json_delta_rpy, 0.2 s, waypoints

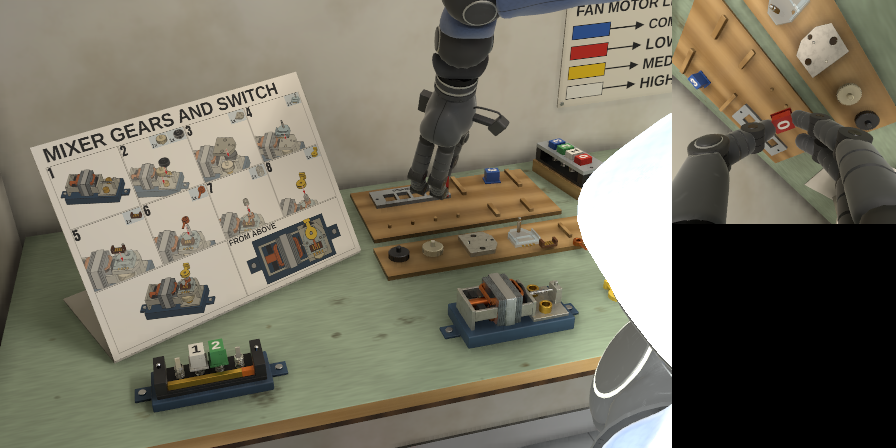R 392 -769 102, 17 -29 -94, 25 94 -25, 20, tips 0 -21 177, 15 17 179, -15 26 178. Base. Camera 184 333 662, 29 -82 -50, -95 -30 -5

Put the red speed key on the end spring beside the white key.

{"arm": {"position": {"x": 27.9, "y": 52.6, "z": 2.4}, "rotation": {"roll": -8.7, "pitch": -7.1, "yaw": 3.2}, "grip": 0.03, "thumb": {"thumb_x": 0.0, "thumb_y": 8.5, "thumb_z": -2.9}, "index": {"index_x": 0.0, "index_y": -13.0, "index_z": -4.6}, "middle": {"middle_x": 0.0, "middle_y": -0.2, "middle_z": -0.1}}}
